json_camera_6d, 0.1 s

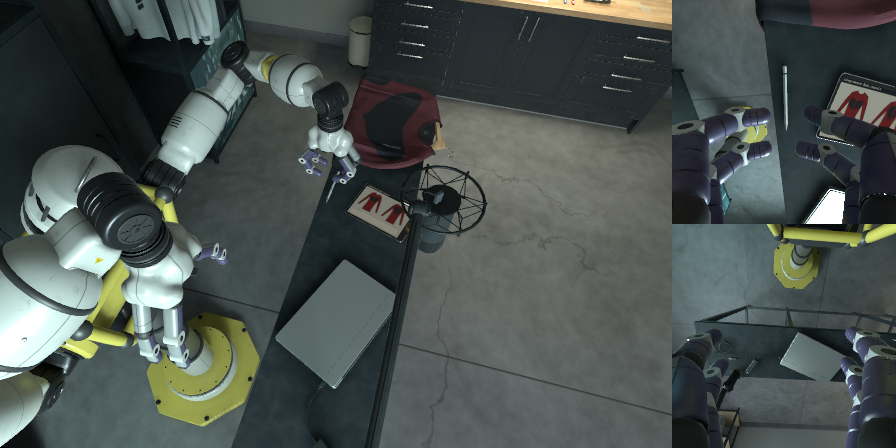R -308 167 848, -1 55 83, 17 -82 54, 202, tips 29 -117 235, 29 116 235, -29 116 235, -29 -116 235. L -22 -190 1492, -2 56 83, 94 29 -18, 49, tips 29 43 223, 29 -32 211, -29 -32 211, -29 32 211. Camera 1247, 1 -55 -83
{"right": {"position": [-0.308, 0.167, 0.848], "rotation": [-0.985, -0.150, 0.089, 0.174, -0.821, 0.544], "gripper": 0.202, "thumb": [0.029, -0.117, 0.235], "index": [0.029, 0.116, 0.235], "middle": [-0.029, 0.116, 0.235], "ring": [-0.029, -0.116, 0.235]}, "left": {"position": [-0.022, -0.190, 1.492], "rotation": [0.341, -0.779, 0.527, 0.940, 0.292, -0.177], "gripper": 0.049, "thumb": [0.029, 0.043, 0.223], "index": [0.029, -0.032, 0.211], "middle": [-0.029, -0.032, 0.211], "ring": [-0.029, 0.032, 0.211]}}

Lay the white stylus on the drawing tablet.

{"right": {"position": [-0.308, 0.167, 0.848], "rotation": [-0.985, -0.151, 0.088, 0.174, -0.820, 0.544], "gripper": 0.202, "thumb": [0.029, -0.117, 0.235], "index": [0.029, 0.116, 0.235], "middle": [-0.029, 0.116, 0.235], "ring": [-0.029, -0.116, 0.235]}, "left": {"position": [-0.017, -0.185, 1.521], "rotation": [0.306, -0.793, 0.527, 0.952, 0.260, -0.162], "gripper": 0.034, "thumb": [0.029, 0.032, 0.210], "index": [0.029, -0.027, 0.211], "middle": [-0.029, -0.027, 0.210], "ring": [-0.029, 0.027, 0.210]}}
